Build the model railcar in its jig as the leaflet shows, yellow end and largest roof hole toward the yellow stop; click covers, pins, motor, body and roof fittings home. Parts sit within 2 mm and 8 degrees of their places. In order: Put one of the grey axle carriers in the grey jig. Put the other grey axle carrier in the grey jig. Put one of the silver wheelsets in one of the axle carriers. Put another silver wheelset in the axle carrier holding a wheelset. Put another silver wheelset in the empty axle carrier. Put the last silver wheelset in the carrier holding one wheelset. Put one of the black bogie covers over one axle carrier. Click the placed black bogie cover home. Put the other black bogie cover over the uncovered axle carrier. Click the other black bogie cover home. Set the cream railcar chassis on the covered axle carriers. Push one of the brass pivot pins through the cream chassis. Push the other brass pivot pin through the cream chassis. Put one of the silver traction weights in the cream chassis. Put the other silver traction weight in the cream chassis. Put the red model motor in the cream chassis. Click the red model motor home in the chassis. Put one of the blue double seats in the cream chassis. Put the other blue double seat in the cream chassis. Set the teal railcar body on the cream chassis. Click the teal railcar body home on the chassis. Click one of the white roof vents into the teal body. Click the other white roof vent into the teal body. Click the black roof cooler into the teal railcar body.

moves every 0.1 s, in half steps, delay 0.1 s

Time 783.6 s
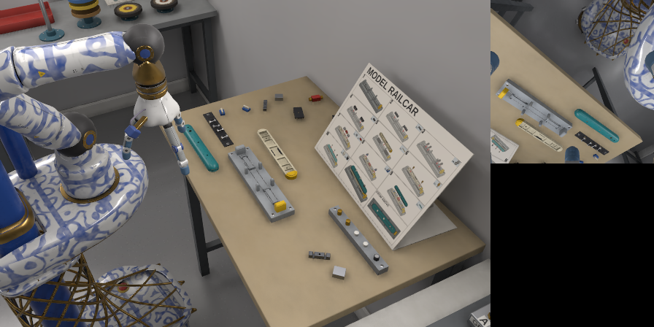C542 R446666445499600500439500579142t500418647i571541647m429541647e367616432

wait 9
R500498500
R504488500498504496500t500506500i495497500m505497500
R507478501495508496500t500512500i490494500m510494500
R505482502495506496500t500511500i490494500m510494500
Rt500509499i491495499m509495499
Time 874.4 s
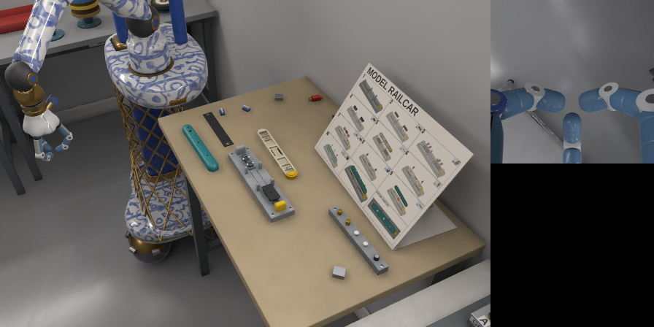C542 R357715503501600501580499440015t500484632i514508633m487508633e384612568

B504551500
B503546500
B502537500
B502525501
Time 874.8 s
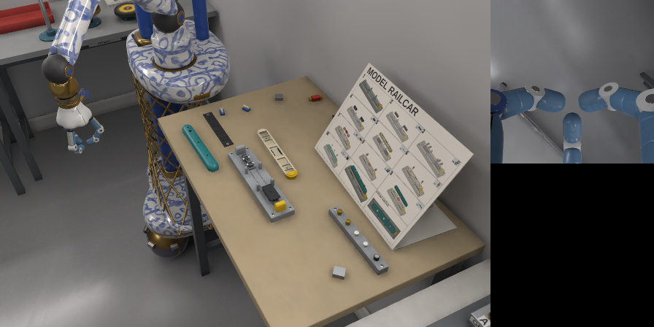C542 R377715510501600500580499440015t500484632i514508633m487508633e404612574

hold
hold
hold
hold
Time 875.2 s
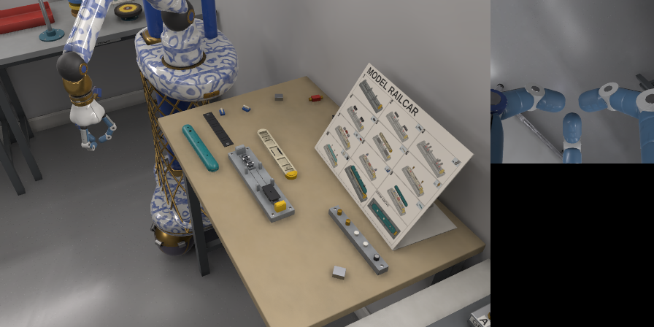C542 R383715512501600501580499440015t500484632i514508633m487508633e410612576

hold
hold
hold
hold
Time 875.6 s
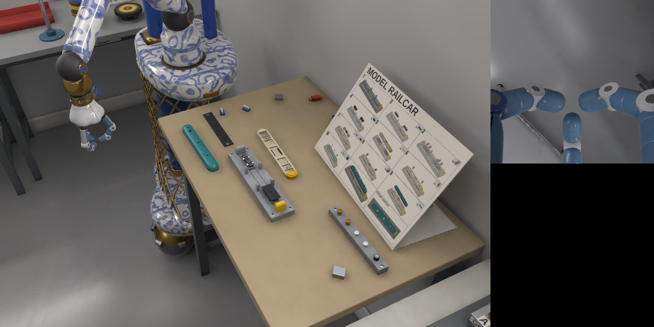C542 R383715512501600501580499440015t500484632i514508633m487508633e410612576

R508482502500498500500t500498500i502502500m497502500
R519462506500496500500t500492500i507504500m492504500
R550448512500492500500t500488501i511506500m489506500
R580444518500486500500i509505500
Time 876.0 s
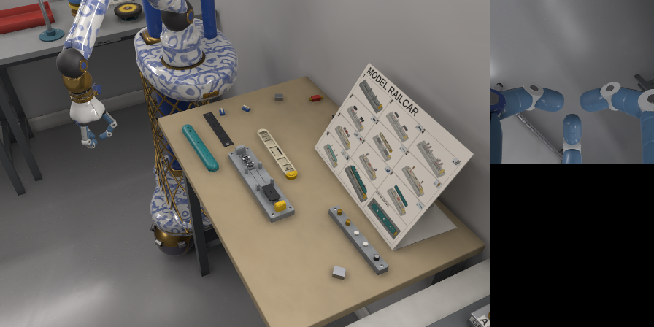C542 R385711512501600501581499441021t500481632i516509633m484509633e411610578

R605450525502480499500t500495500
R616460528502478499500
R623468529503478501500
R625474530504478500500
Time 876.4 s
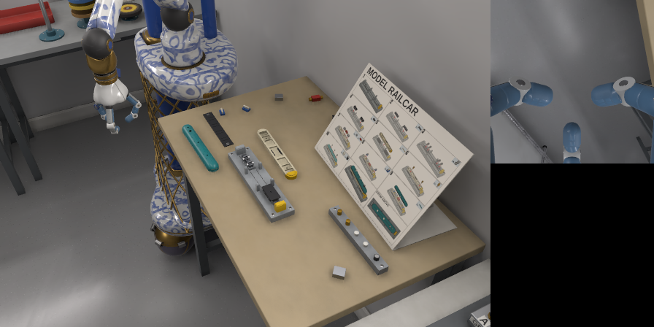C542 R404701517501600500587499452040t500472633i524514633m476514633e421601587

R626482532504476498500
R626486532504476498500
R626488532502476499500
R628492531502476499500
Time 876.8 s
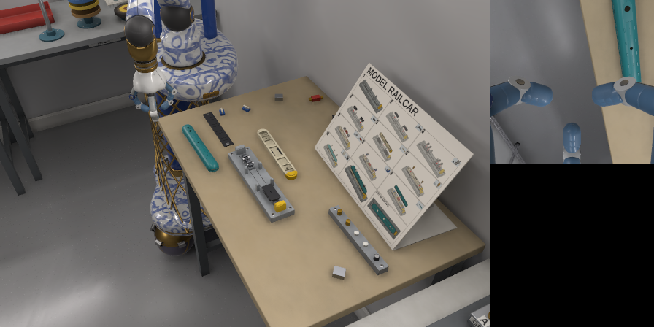C542 R431697523500600502594501467041t500472633i525514633m475514633e430596594

R628496531503476496500
R625498530503476496500
R626500532502478499500
R626502532502478499500
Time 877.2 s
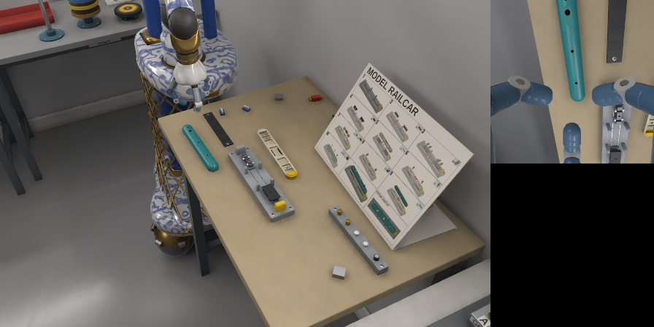C542 R457695529500600503599500484041t500472633i525514633m475514633e437595596

R628506531504476498500
R625508530503476496500
R626510532501476497500
R626512532501476497500
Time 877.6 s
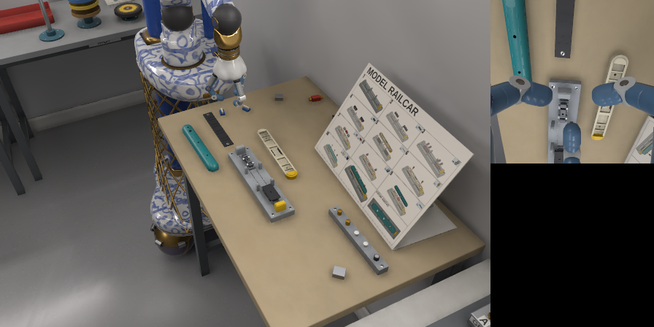C542 R484697535499600505600501500041t500472633i525514633m475514633e445597593

R624516531501478497500
R621518530501478497500
R608518528501480497500
R590518524501484497500
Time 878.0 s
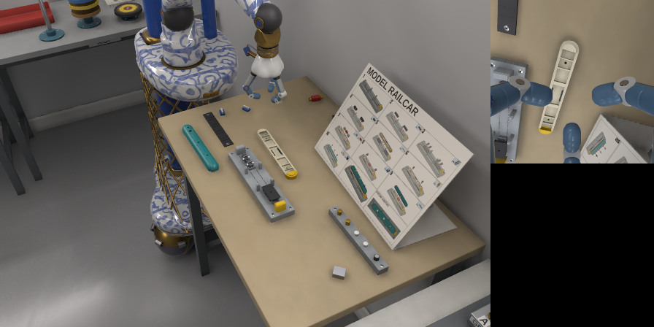C542 R510700541499600505599500517041t500472633i525514633m475514633e456602587

R560514515501488497500
R537508509
R518502504
R505500502500498500500
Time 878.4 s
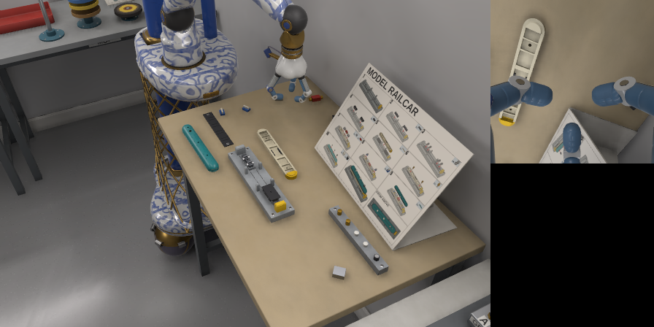C542 R524702545499600506597499526041t500472633i525514633m475514633e463607583

hold
hold
R516502505499498498500
R538504511501494497500
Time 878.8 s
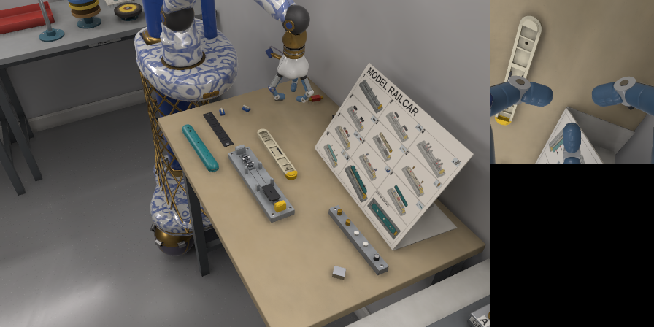C542 R525703545499600506596499527041t500472633i525514633m475514633e464608583

R569512517502488499500
R590522524502482499500
R607534529501480497500
R608546530501480497500
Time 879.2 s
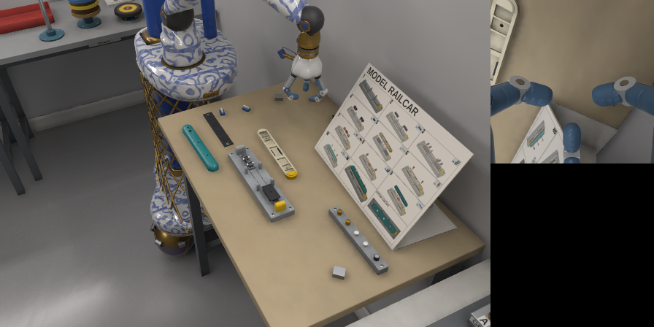C542 R538705548499600507594498535041t500472633i525514633m475514633e472614581

R602564529499480498500
R589580525499482498500
R562586518501488497500
R537582509500494496500
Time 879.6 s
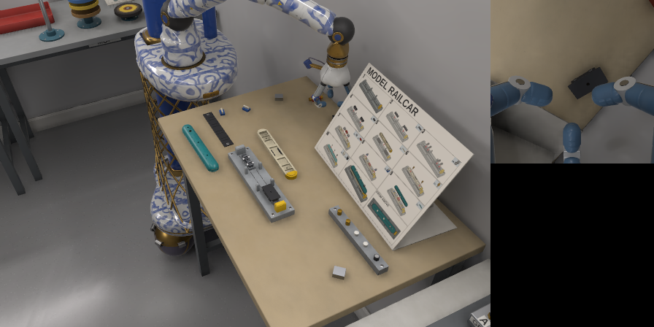C542 R559717554499600508588497547041t500472633i525514633m475514633e489630579

R518560504
R505538502499498498500
R500518500
R500506500
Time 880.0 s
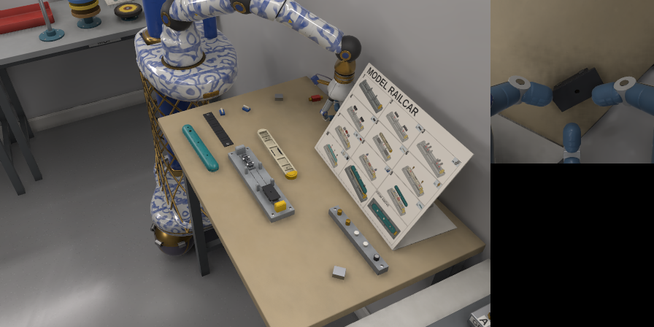C542 R564731555499600508587496550041t500472633i525514633m475514633e494639578

R500500500
hold
R500500500
R502510499
R502520499
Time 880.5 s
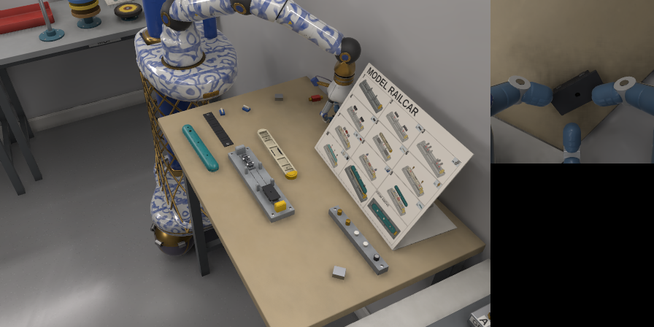C542 R564732555500600508586496550041t500472633i525514633m475514633e494639578

R502524499
R500522500
R499516498
R499512498
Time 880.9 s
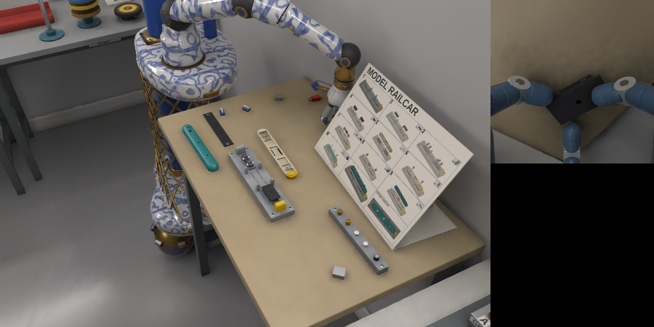C542 R564736555500600508586496550041t500472633i525514632m475514633e495642578

R499512498
Rt500506500i497498503m505497500
Ri492496503m509495500
Rt500505500i492496503m505498500
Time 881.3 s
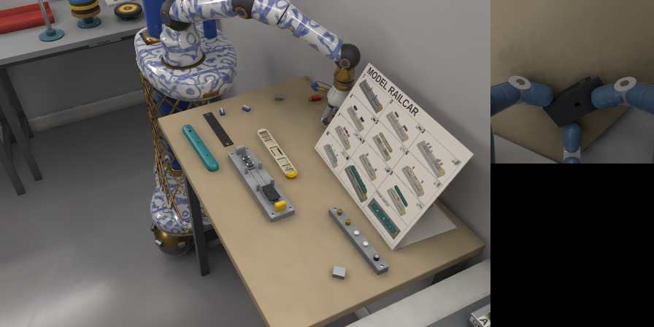C542 R564736555500600509586495550039t500473633i524513630m476513633e495642578

Rt500499499i498499503m501500499
Rt500502498i502502501m503498497
Rt500503498i501501501m505496497
Rm505497497
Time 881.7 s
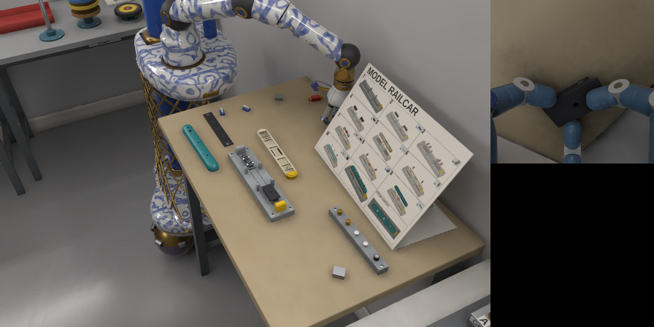C542 R564736555500600509586495550032t500475632i520511630m479512633e495642578

Ri499500502m505496498
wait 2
R491506500
R483506502
R473506505
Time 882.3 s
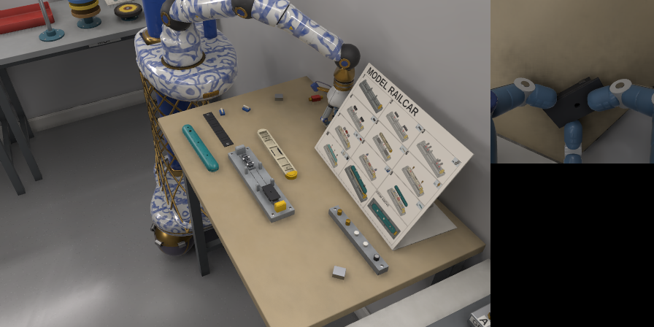C542 R564736555500600508586496550032t500476632i521512629m480513633e495642578

R469506510
R471506509
R475508509
hold
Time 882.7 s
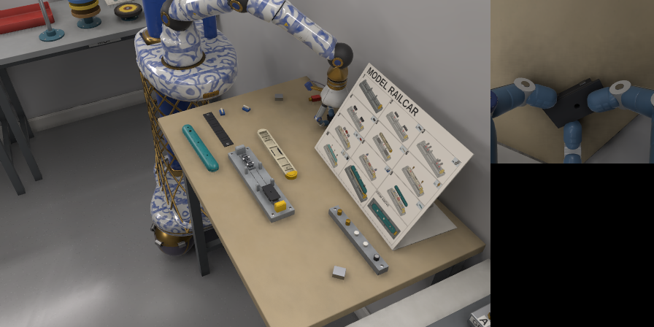C542 R559736557500600508586496550032t500476632i520512629m479513633e492637577

R492508502
hold
hold
R500500500500500500500i501498502m506496496
hold
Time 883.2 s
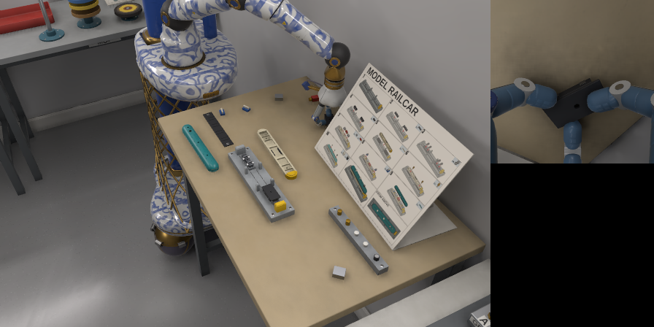C542 R558736557500600508586496550032t500476632i520512629m479512633e491635577

hold
hold
R500500500
hold
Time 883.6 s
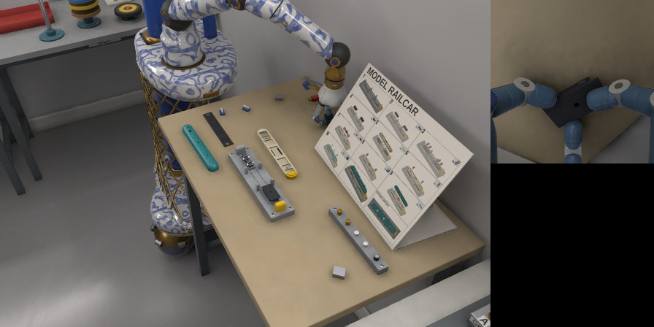C542 R558736557500600508587496550031t500475633i520511630m480513633e491635577

hold
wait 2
R500500500
hold
hold
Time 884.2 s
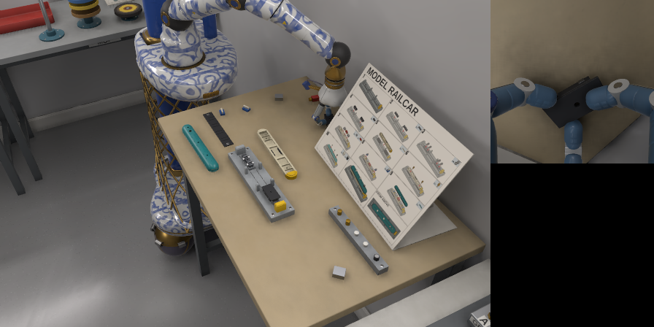C542 R558736557500600508586496550031t500476633i520511630m480513632e491635577

Rt500504498i499500501m504495498
Rt500502499m502497499
Rt500501500i500499500m500499500
Rt500499500i501500500m499501500
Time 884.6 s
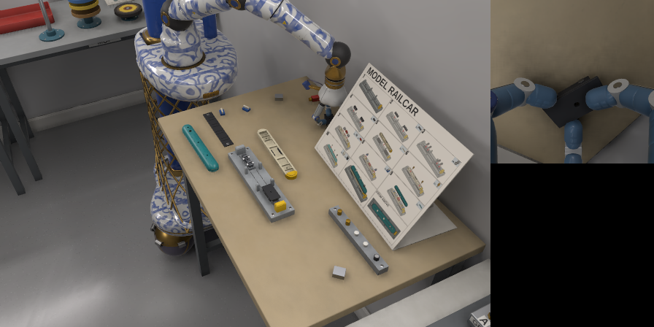C542 R558736557500600508586496550031t500475633i520511630m480513633e491635577

Rt500498500i502501500
Rt500497500i503502500m498501500
Rt500497500m498501500
Ri503502501
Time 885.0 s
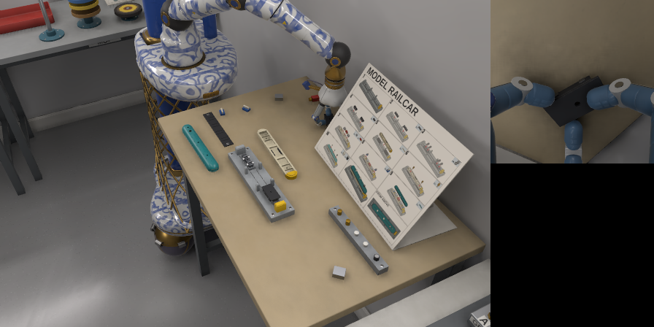C542 R558736557500600508586496550035t500473633i522511630m479514633e491635577

hold
hold
Ri502501501
hold
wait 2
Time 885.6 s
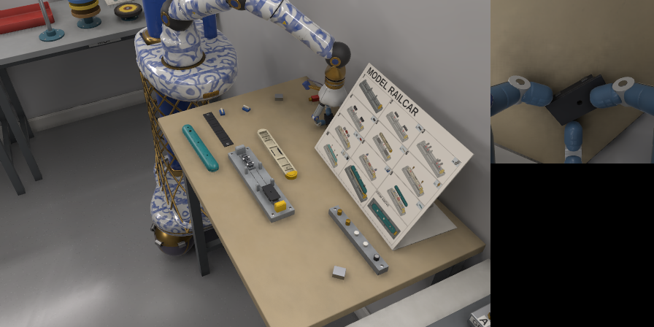C542 R558736557500600508586496550039t500471633i524513630m478514633e491635577

Ri501500500
R498496501
R496484500
R496474505498500501500i500500501m498501500
R499470519498498501500m498500500
R502480529498496501500i499501502
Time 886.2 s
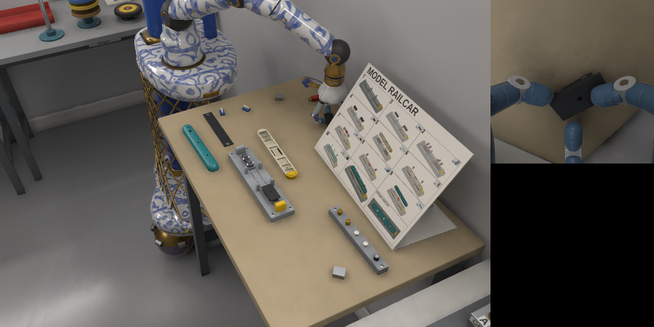C542 R557733558500600508586496550040t500471633i525513631m477515633e490633578

R502496524
R501508515498498501500i500501501
R501508506
hold
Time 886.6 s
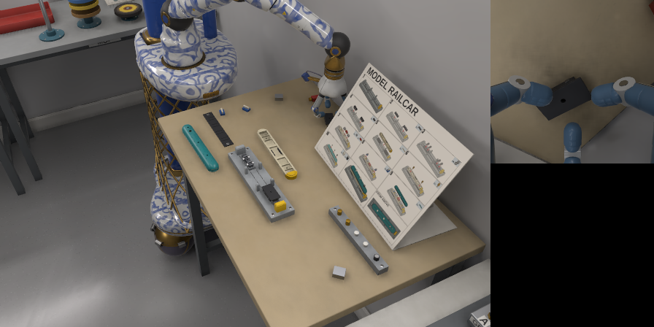C542 R558732562499600506585497552040t500471633i524514632m476514633e490631580

hold
R499510498500502500500
R500520500
R500522500
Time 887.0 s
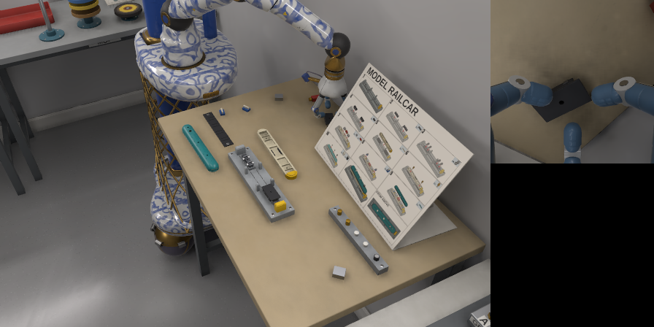C542 R558733563499600506586497552040t500471633i524514632m476514633e491631581

R498518501
R498514501
R500510500
hold
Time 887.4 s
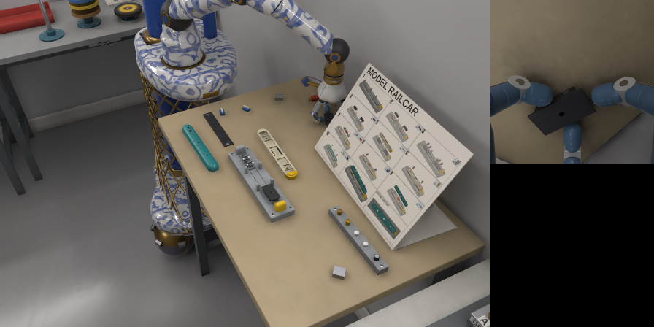C542 R558737563499600506586498551040t500471633i524514632m476514633e492633580

R500502500
Rt500503500i498499500m503498500
Rt500506500i496498500m505497500
Ri496498500
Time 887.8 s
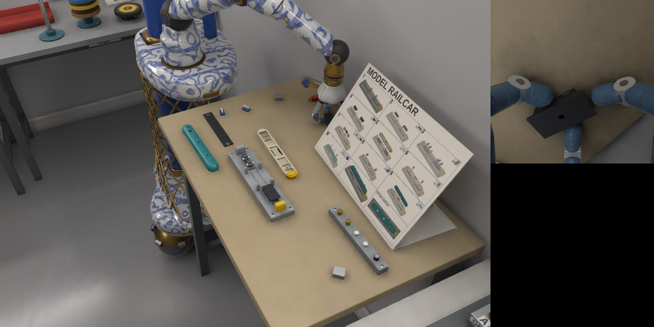C542 R558738562499600506586497551039t500472633i524514632m476514633e492634580

Rt500504500i496498500m505497500
Rt500499499i499499499m502498499
Rt500501498i496498498m504497497
hold
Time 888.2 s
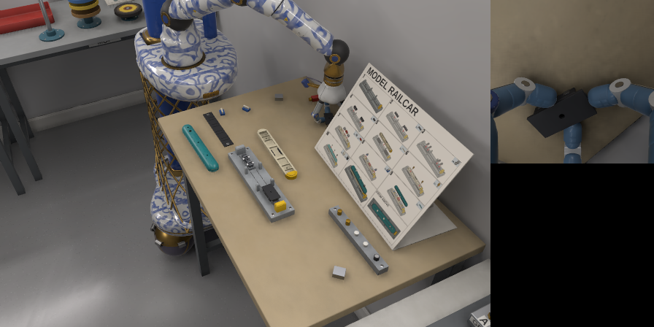C542 R558738562499600506586497551033t500475633i521512633m480512633e492633580

Ri497499499
hold
hold
R497480499500502500500
R492460498499508498500
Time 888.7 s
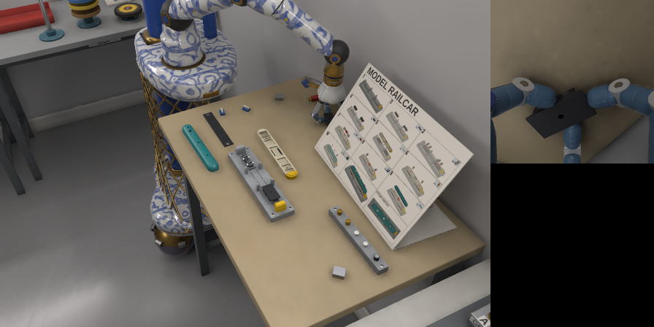C542 R558738563499600506586497551032t500475632i521512632m480512633e492634580

R475444491499522498500
R455440484500538500500
R442446477500552500500
R435456472500560500500
